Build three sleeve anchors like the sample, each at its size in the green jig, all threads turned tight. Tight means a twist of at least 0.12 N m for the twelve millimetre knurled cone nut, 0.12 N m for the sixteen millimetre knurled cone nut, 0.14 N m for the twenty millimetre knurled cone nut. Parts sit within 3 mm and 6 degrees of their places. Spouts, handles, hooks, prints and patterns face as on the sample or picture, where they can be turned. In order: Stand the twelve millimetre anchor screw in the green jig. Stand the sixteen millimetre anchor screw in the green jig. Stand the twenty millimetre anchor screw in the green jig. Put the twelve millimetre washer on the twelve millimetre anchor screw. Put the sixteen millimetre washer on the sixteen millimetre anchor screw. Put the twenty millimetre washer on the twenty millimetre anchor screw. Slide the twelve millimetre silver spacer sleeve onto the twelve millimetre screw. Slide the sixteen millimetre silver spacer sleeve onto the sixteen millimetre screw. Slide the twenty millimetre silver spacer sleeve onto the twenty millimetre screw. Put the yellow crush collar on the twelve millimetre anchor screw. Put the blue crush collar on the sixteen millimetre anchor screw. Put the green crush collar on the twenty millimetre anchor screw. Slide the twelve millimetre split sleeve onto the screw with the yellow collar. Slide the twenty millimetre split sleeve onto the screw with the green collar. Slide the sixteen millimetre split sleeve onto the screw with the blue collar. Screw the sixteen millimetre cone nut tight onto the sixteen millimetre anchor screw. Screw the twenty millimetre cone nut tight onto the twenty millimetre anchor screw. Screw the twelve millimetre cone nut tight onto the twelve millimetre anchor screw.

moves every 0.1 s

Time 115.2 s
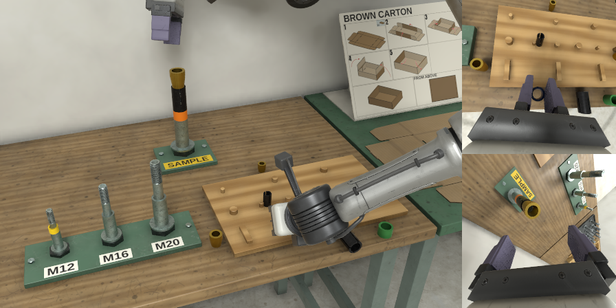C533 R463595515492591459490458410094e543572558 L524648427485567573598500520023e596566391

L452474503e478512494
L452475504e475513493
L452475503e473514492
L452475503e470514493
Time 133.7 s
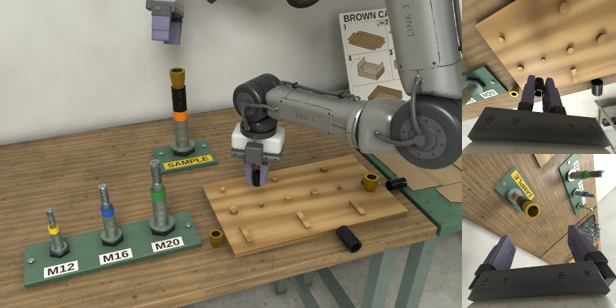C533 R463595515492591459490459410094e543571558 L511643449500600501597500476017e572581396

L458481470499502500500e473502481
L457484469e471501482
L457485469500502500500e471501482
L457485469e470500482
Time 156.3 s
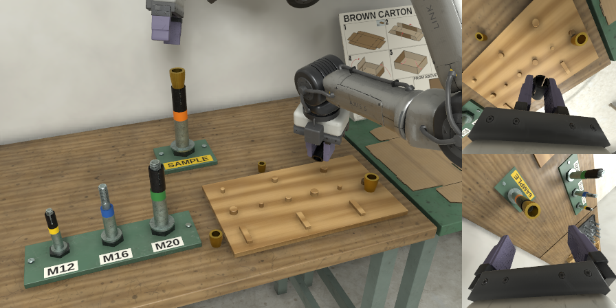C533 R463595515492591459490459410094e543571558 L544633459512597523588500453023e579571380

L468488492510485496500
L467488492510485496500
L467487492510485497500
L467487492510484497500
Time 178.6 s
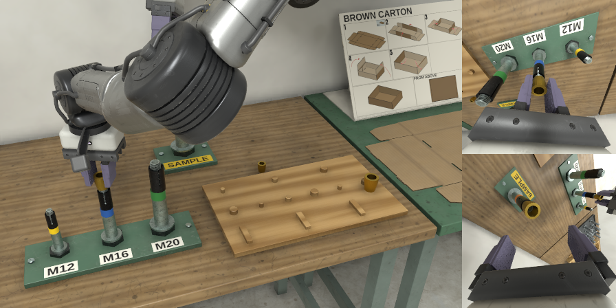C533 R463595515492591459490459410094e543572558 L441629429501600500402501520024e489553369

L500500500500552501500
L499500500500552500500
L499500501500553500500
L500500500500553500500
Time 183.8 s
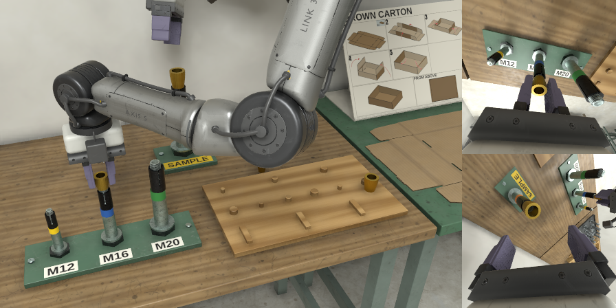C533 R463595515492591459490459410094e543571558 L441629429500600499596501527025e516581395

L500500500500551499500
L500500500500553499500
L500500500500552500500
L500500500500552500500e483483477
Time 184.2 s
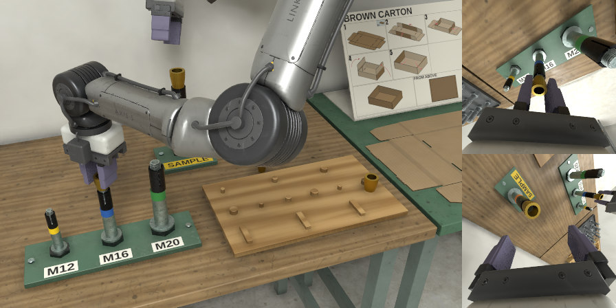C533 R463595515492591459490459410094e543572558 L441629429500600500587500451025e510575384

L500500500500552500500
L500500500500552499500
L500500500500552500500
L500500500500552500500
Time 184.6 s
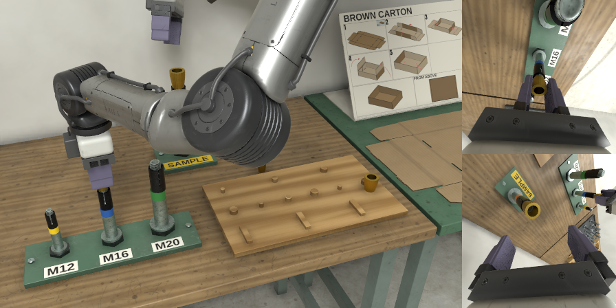C533 R463595515492591459490459410094e543572558 L441629429500600500528500404025e503568377

L500500500500552500500
L500500500500553500500
L500500500500552500500
L500500500500552500500
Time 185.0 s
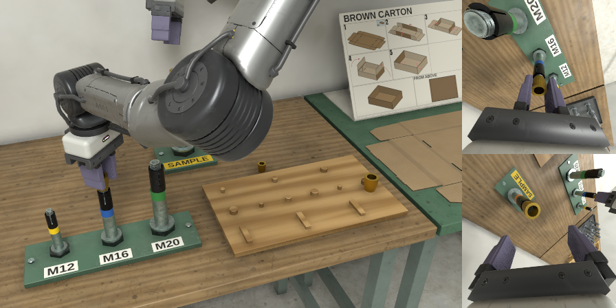C533 R463595515492591459490459410094e543572558 L441629429500600501452500412025e497562372

L500500500499552500500
L500500500500552500500
L500500500500552500500
L500500500500553500500
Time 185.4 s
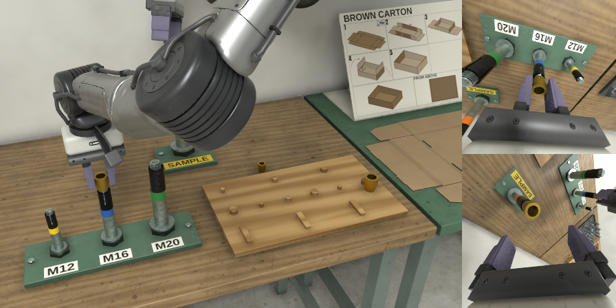C533 R463595515492591459490459410094e543572558 L441629429500600500407501462025e492556370

L500500500500553501500
L499500500500552501500
L499500500500552500500
L499500500500552500500
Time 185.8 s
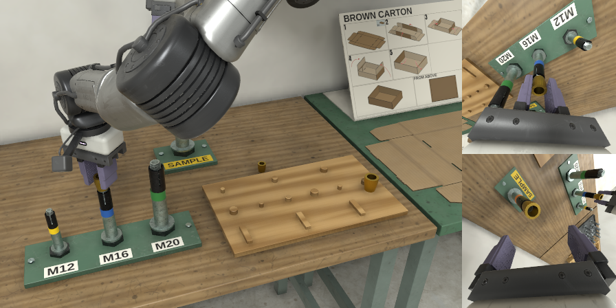C533 R463595515492591459490459410094e543572558 L441629429501600500412501548025e488551369

L500500500500552501500
L500500501500553501500
L500500501500553500500
L499500500500552500500
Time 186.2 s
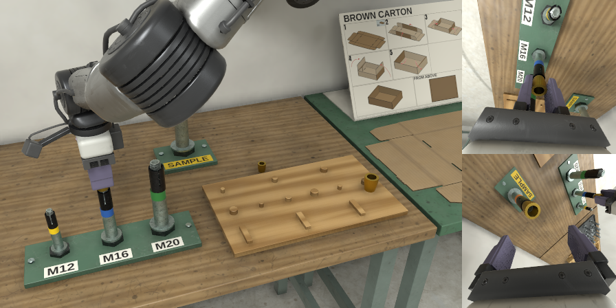C533 R463595515492591459490459410094e543572558 L441629429500600500472501596025e484548369

L500500500500552500500
L500500500500549500510
L500500500500531500500
hold
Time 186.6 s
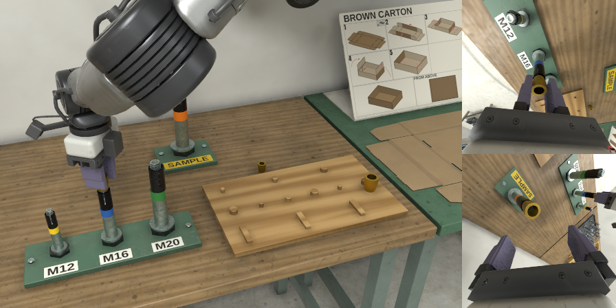C533 R463595515492591459490459410094e543572558 L441629429500600500527500596025e481545369

hold
hold
hold
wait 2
L500500500500479500500
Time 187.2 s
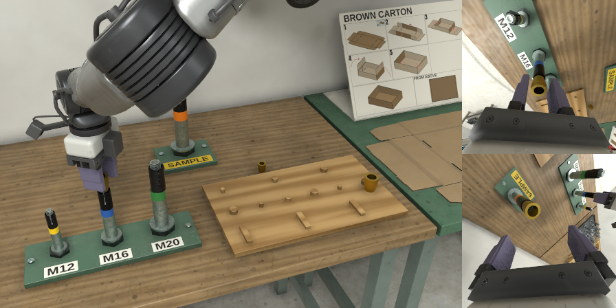C533 R463595515492591459490459410094e543572558 L441629429500600500527500596035e481545369

L500500500500457500500
L500500500500448500500
L500500501500448500500
L500500501500448501500
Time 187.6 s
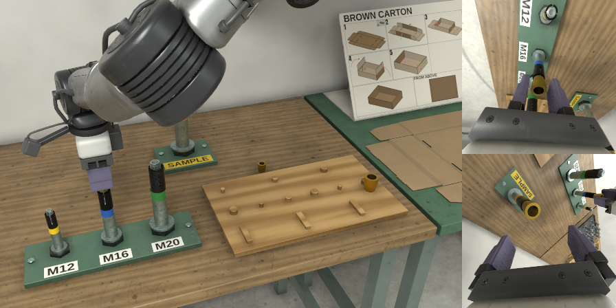C533 R463595515492591459490459410094e543572558 L441629429501600500459500591035e484548369

L500500500500447501500
L500500499500447500500
L500500500500448500500
L500501501500448500500
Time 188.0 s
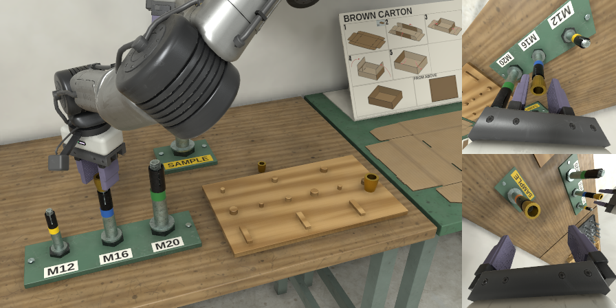C533 R463595515492591459490459410094e543572558 L441629429500600500410500544035e488552369

L501501500500448500500
L500500500500448500500
L500500500500448500500
L500500500500447500500e509509503
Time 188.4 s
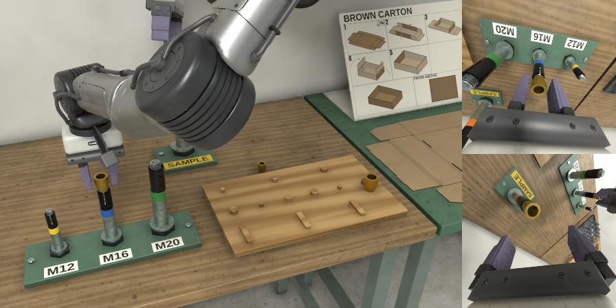C533 R463595515492591459490459410094e543572558 L441629429500600500409500459035e492557370

L500500500500447500500
L499500500500448500500
L500500500500448500500
L501500500500448500500
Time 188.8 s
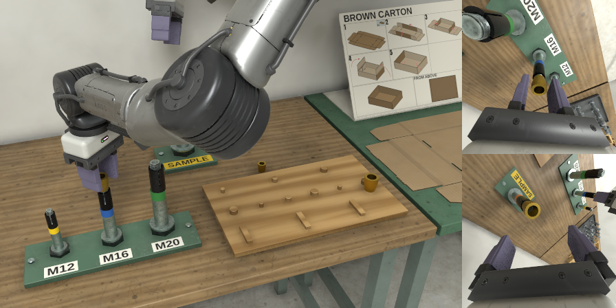C533 R463595515492591459490459410094e543571558 L441629429500600500455500411035e497562373

L500500500500448500500
L500500500500448500500
L500500500500448500500
L500500500500448500500
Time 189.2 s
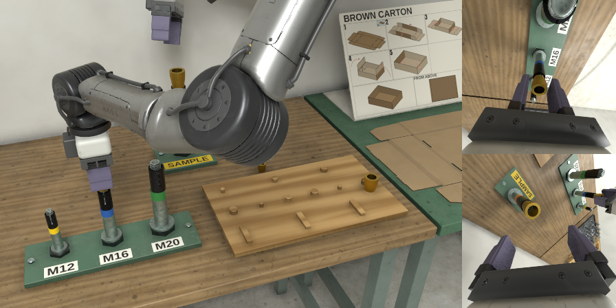C533 R463595515492591459490459410094e543571558 L441629429500600500540500409035e503568377

L500501500500448500500
L500501500499448500500
L500500500499447500500
L500500501500447500500e514514519
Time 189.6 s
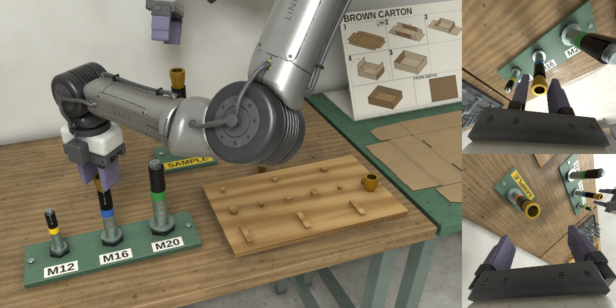C533 R463595515492591459490459410094e543571558 L441629429500600500593500464035e510575385

L500500501500448501500
L500500500499448501500
L501500500500452500500
L501500500500470500500
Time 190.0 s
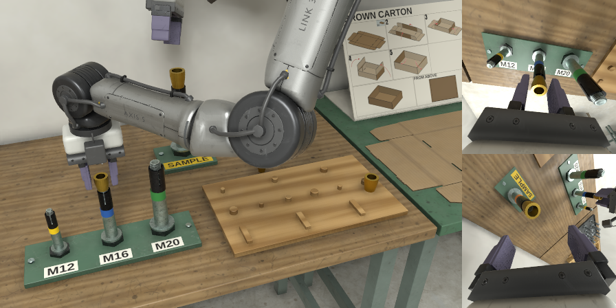C533 R463595515492591459490459410094e543571558 L441629429500600500595500531035e516581395

L499500500500489500500
hold
L500500500500501500481
hold
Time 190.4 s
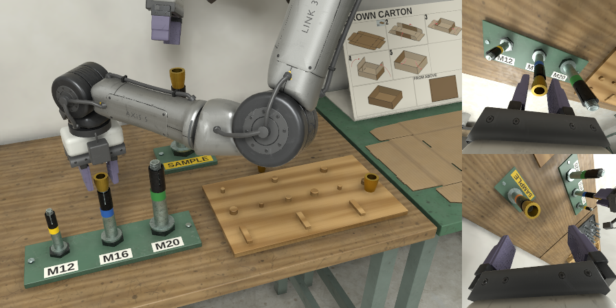C533 R463595515492591459490459410094e543571558 L441629429500600500588500547035e516582397

L500500500
hold
hold
hold
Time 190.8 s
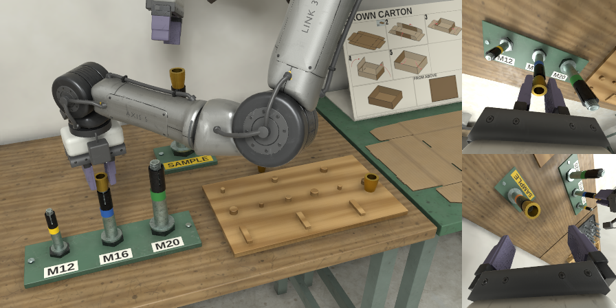C533 R463595515492591459490459410094e543571558 L441629429500600500588500547024e516582397

L500500500500503500500
L500500500500521500500e493494486
L500500500500541500500
L500500500500551500500
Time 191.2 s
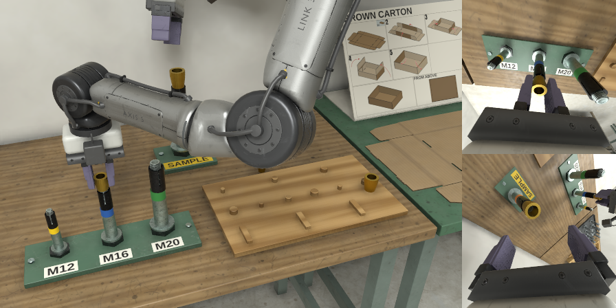C533 R463595515492591459490459410094e543572558 L441629429500600500598500518024e514579391

L500500500500553500500
L500500500500552500500
L500500500500552500500
L500500500500552500500e482482480
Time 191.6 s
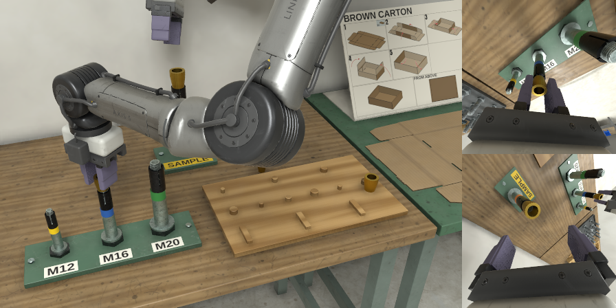C533 R463595515492591459490459410094e543572558 L441629429500600500587500451024e508573382

L499500500500552500500
L499500500500552500500
L500500500500552500500
L500500500500552501500
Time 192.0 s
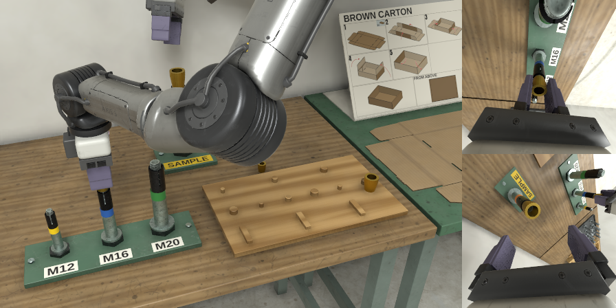C533 R463595515492591459490459410094e543571558 L441629429500600500518500402024e501566375

L500500500500553500500
L500500500500553500500
L500500500500552500500
L500500500500552500500
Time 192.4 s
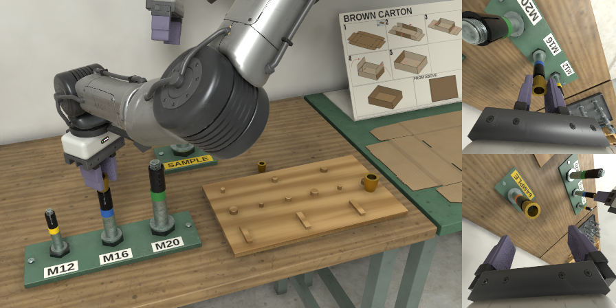C533 R463595515492591459490459410094e543571558 L441629429500600500443500418024e495560372

L500500500500552500500
L500500500500552500500
L500500500500553500500
L500500500500553500500
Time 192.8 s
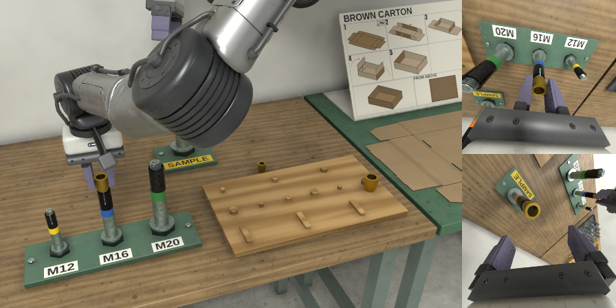C533 R463595515492591459490459410094e543571558 L441629429500600500404500472024e490555370

L500500500500552500500
L500500500500552500500
L500500500500553500500
L500500500500553500500
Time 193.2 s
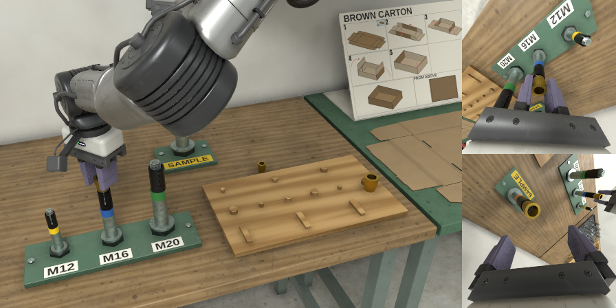C533 R463595515492591459490459410094e543571558 L441630429500600500417500556024e486550369

L500500501500552500500
L500500500500552500500
L500500500500552500500
L500500500500552500500
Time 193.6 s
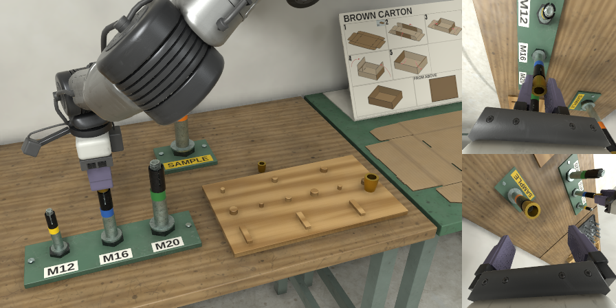C533 R463595515492591459490459410094e543571558 L441630429500600500481500598024e483546369

L500499500500549500511
L500500500500531500500
hold
hold
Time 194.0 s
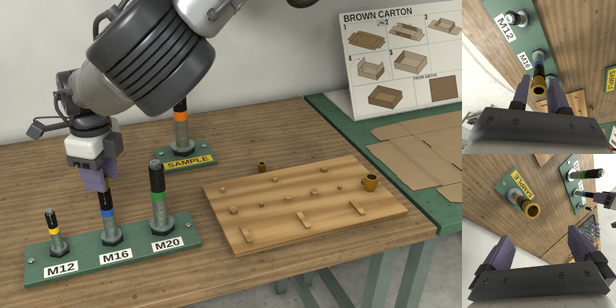C533 R463595515492591459490459410094e543571558 L441630429500600500527500596033e481544369

L500500500500500500500
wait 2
L500500500500478500500
L500500500500456500500
L500500500500448500500
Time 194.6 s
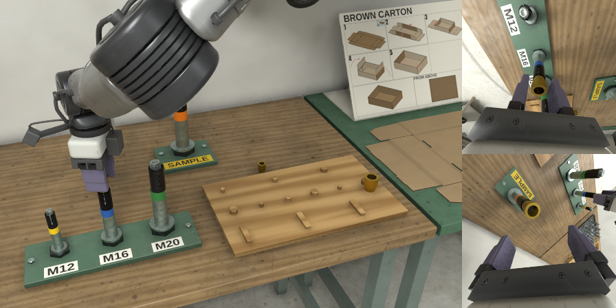C533 R463595515492591459490459410094e543571558 L441630429500600500496500600035e482546369

L500500500500448500500
L500500501500448500500
L500500500500448500500
L500500500500448500500
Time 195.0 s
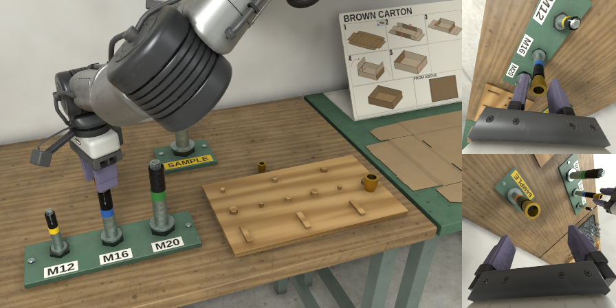C533 R463595515492591459490459410094e543571558 L441630429501600500427500568035e486550369

L500500500500448500500
L500500500500448500500
L500500500500447500500
L500500500500447500500
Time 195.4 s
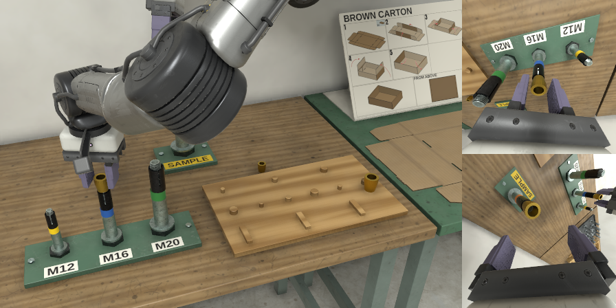C533 R463595515492591459490459410094e543571558 L441629429500600500400500497035e490554370

L500500501500448500500
L500500500499448500500
L500500500500448500500e509510504
L500500500500448500500
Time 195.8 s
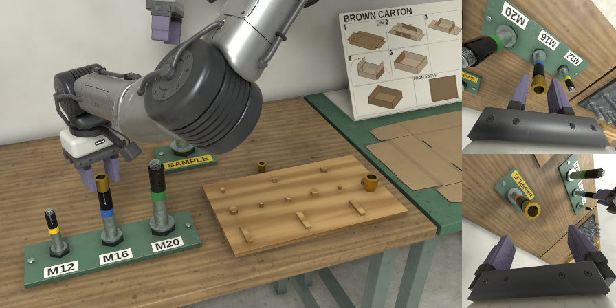C533 R463595515492591459490459410094e543571558 L441629429500600500431500428035e494559371

L500500500500447500500
L500501500500447500500
L500500500500448500500
L500500500500448500500
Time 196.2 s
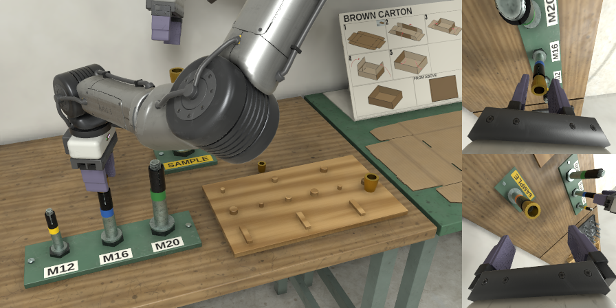C533 R463595515492591459490459410094e543571558 L441629429500600500503500400035e500565374

L500500500500448500500
L500500500500448500500
L500500500499448500500
L500501500499448500500e514515515
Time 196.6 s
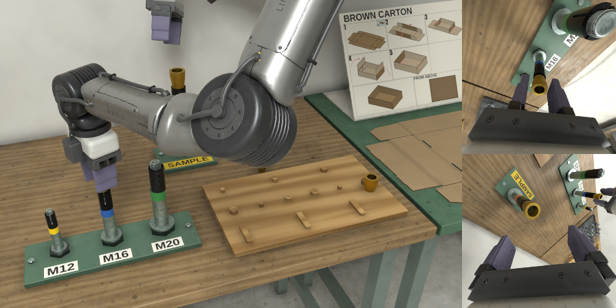C533 R463595515492591459490459410094e543571558 L441629429500600500565500424035e506572380

L500501500500448500500
L500500500500448500500
L500500501500448500500
L500500501500447501500
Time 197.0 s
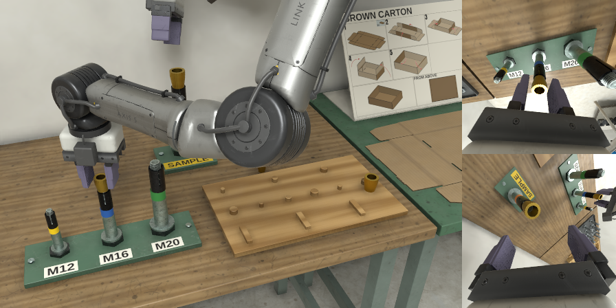C533 R463595515492591459490459410094e543572558 L441629429500600500600500502035e512578389

L501500500499451500500e513511522
L501500499499470500500
L499500500500489500500
L499500500
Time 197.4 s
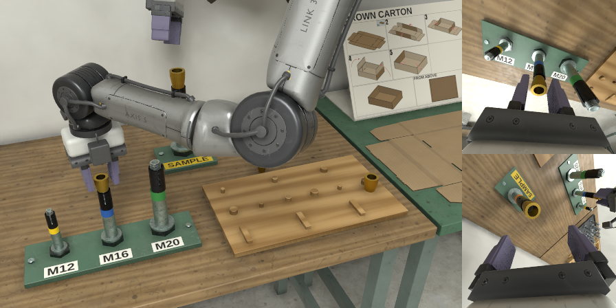C533 R463595515492591459490459410094e543571558 L441630429500600500588500547035e516581395

L499500500500501500481
hold
L500500500
hold
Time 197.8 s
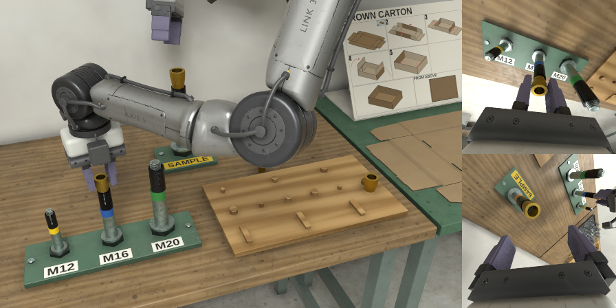C533 R463595515492591459490459410094e543572558 L441630429500600500588500547025e516581395

hold
hold
L500500500500503500500
L500500500500521500500
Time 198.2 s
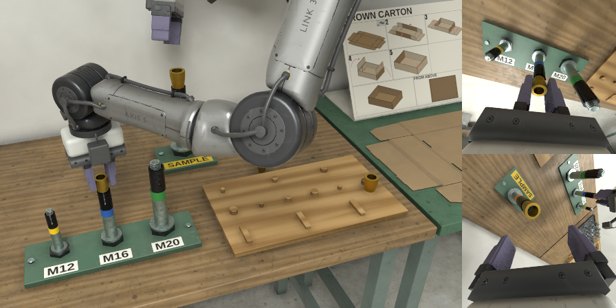C533 R463595515492591459490459410094e543572558 L441630429500600500589500545025e516581395

L500500500500541500500
L500500500500551500500
L500500500500553500500
L500500500500552500500e483483476
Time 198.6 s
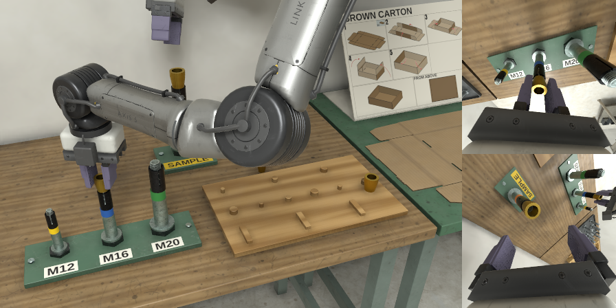C533 R463595515492591459490459410094e543572558 L441630429500600500598500478025e511576386

L500500500500552500500
L500500500500552500500
L500499500500552500500
L500499500500552500500
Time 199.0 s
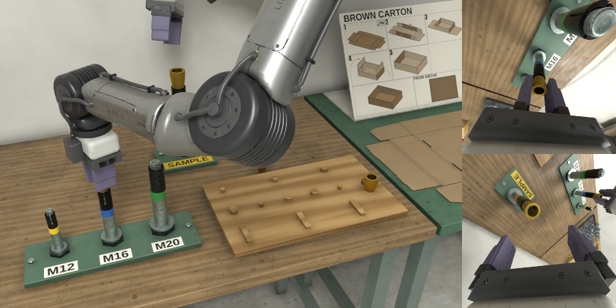C533 R463595515492591459490459410094e543572558 L441630429500600500554500416025e504569378

L499499500500552500500
L499499500500552500500
L499499500500553500500
L500499500500553500500
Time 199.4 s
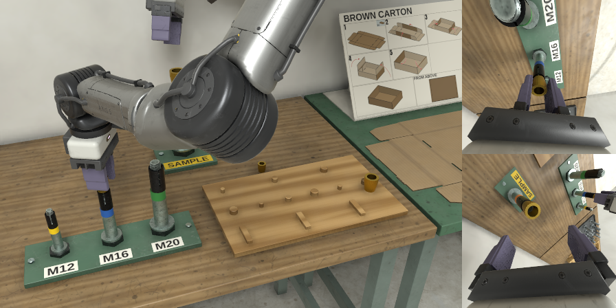C533 R463595515492591459490459410094e543572558 L441630429500600500489500401025e498563373

L500499500500552500500
L500499500500552500500
L499499500500552500500
L499499500500552500500
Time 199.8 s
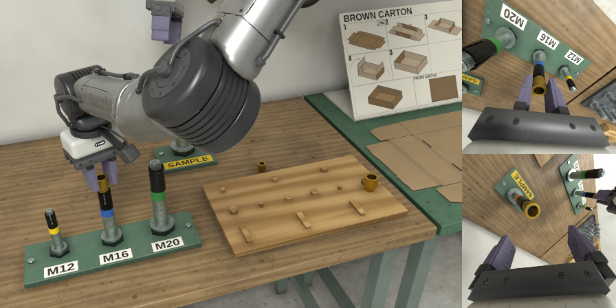C533 R463595515492591459490459410094e543572558 L441630429500600500416500445025e492557371

L500499500500553500500
L500499500500553501500
L500499500500552500500
L500499500500553500500
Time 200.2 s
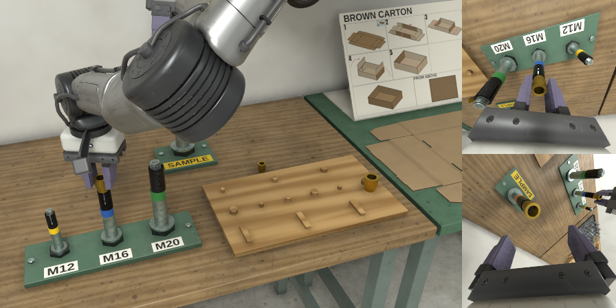C533 R463595515492591459490459410094e543571558 L441630429500600500402500519025e488552369

L500500500500554500500
L500500500500553500500
L500500500500553500500
L500500500500553500500
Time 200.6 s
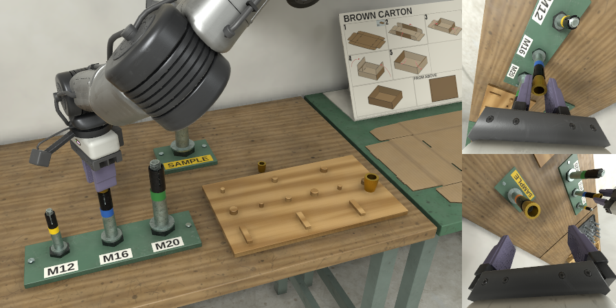C533 R463595515492591459490459410094e543571558 L441630429500600500445500583025e485548369

L499500500500553500500
L499500500500553500500
L500499500500550500510
L501500500500531500510
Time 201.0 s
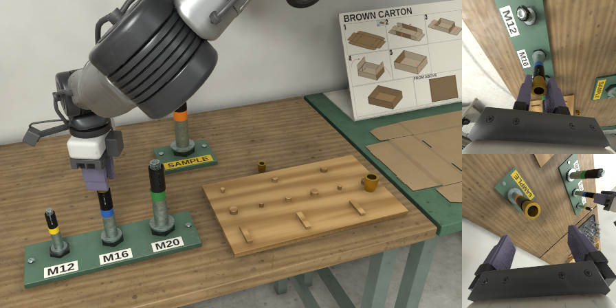C533 R463595515492591459490459410094e543572558 L441630429500600500517500598025e481545369

L500500500500512500500
hold
hold
hold
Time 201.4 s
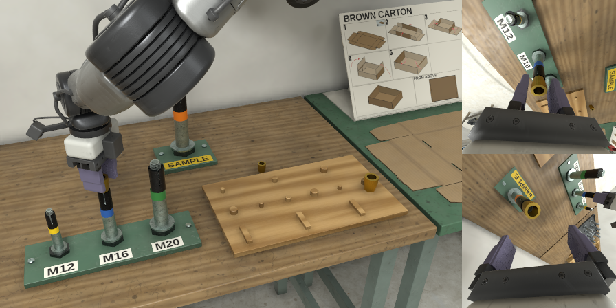C533 R463595515492591459490459410094e543571558 L441630429500600500528500596035e481544369

hold
hold
L500499500500479500500
L500498500500458500500
L501498500500450500500
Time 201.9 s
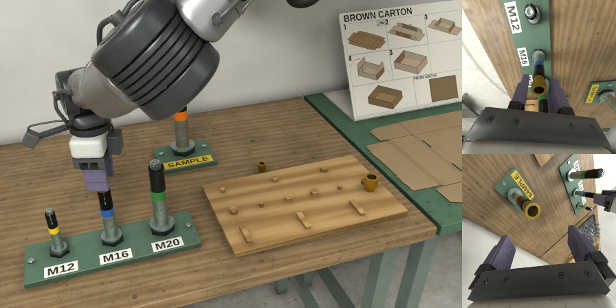C533 R463595515492591459490459410094e543571558 L441629429500600500488500599035e482546369

L500498501500450500500
L500498501500450500500
L500498500500450500500
L500498500500450500500
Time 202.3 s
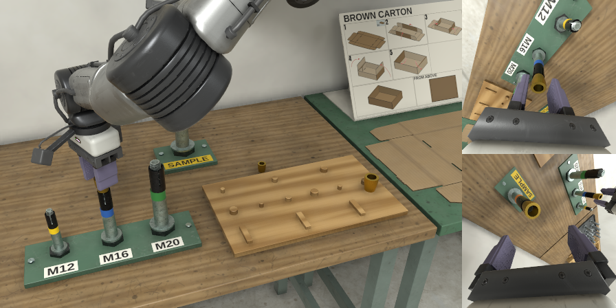C533 R463595515492591459490459410094e543571558 L441629429500600500430500572035e485549369

L500498500500450500500
L500498500500450500500e506506500
L500498500500449500500
L500498500500450500500
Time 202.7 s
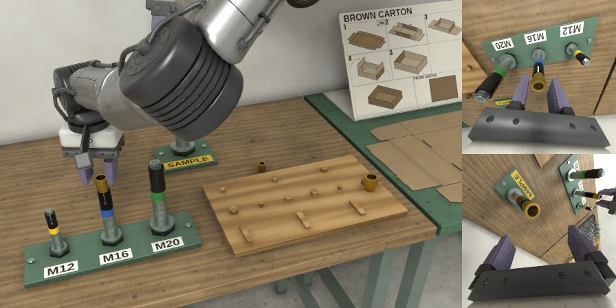C533 R463595515492591459490459410094e543571558 L441628429500600500400500505035e488552369

L500498500500450500500
L500498500500450500500
L500498500500450500500
L500498500500450500500
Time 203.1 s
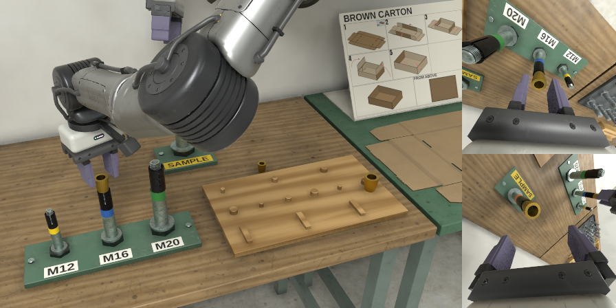C533 R463595515492591459490459410094e543571558 L441627429500600500424500435035e493556370

L500498500500450500500
L500498500500450500500
L500498500500450500500
L500498500500450500500
